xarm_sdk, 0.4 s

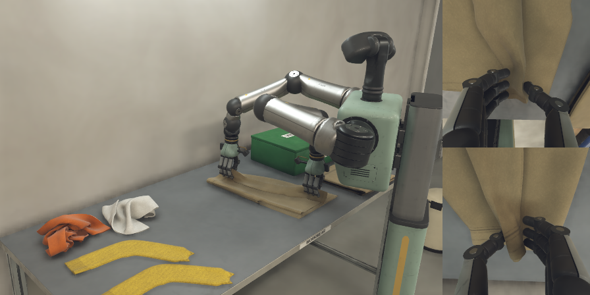R 626 -208 44, 0 0 -100, 22 98 0, 23, tips 0 -21 145, 23 20 147, 0 20 147, -23 20 147. L 238 -190 46, -4 -9 -100, -27 -96 9, 23, tips 0 21 145, 23 -19 147, 0 -20 146, -23 -20 147. Base. Camera -52 1475 814, 37 -86 -34, -92 -40 2
right.set_servo_cartesian([626.0, -207.7, 44.0, 179.7, 0.0, 167.2])
right.set_gripper_position(153)
right.move_thumb(0.0, -21.0, 145.2)
right.move_index(23.0, 19.7, 146.7)
right.move_middle(0.0, 19.5, 146.6)
right.move_ring(-23.0, 19.5, 146.7)
left.set_servo_cartesian([237.8, -189.7, 45.9, 174.6, 0.6, -15.6])
left.set_gripper_position(154)
left.move_thumb(0.0, 20.9, 145.2)
left.move_index(23.0, -19.4, 146.6)
left.move_middle(0.0, -19.7, 146.5)
left.move_ring(-23.0, -19.6, 146.5)
base.move(0.0, 0.0, 0.0)

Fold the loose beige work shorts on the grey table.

right.set_servo_cartesian([622.3, -215.9, 43.8, 180.0, 0.1, 167.4])
right.set_gripper_position(194)
right.move_thumb(0.0, -24.0, 145.1)
right.move_index(23.0, 22.9, 146.7)
right.move_middle(0.0, 22.7, 146.6)
right.move_ring(-23.0, 23.6, 146.8)
left.set_servo_cartesian([235.1, -198.2, 46.5, 173.0, 0.6, -15.6])
left.set_gripper_position(197)
left.move_thumb(0.0, 25.2, 145.2)
left.move_index(23.0, -23.5, 146.6)
left.move_middle(0.0, -22.9, 146.5)
left.move_ring(-23.0, -22.8, 146.5)
base.move(0.0, 0.1, 0.0)
